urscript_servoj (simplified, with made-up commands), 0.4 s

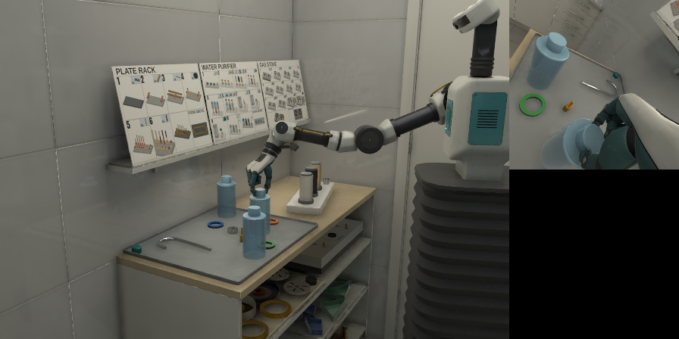R joints 59 -8 42 20 -73 -43, 681 -69 160, 0 0 -100, 67 74 0, 21, tips 15 22 124, 15 71 125, 6 44 68, -10 40 60, -21 39 55. Torso joints 425. Base. Camera 376 1602 654, 19 -95 -24, -98 -19 0
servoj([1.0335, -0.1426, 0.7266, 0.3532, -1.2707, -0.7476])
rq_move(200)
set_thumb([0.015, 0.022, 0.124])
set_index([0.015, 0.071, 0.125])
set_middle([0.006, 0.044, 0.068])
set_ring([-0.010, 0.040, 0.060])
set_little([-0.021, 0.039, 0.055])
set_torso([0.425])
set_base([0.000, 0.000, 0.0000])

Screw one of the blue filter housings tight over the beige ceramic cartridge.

servoj([1.0319, -0.1428, 0.7756, 0.3479, -1.3148, -0.7309])
rq_move(239)
set_thumb([0.016, 0.036, 0.121])
set_index([0.017, 0.056, 0.122])
set_middle([0.006, 0.044, 0.064])
set_ring([-0.010, 0.041, 0.057])
set_little([-0.021, 0.040, 0.052])
set_base([0.000, 0.000, -0.0003])
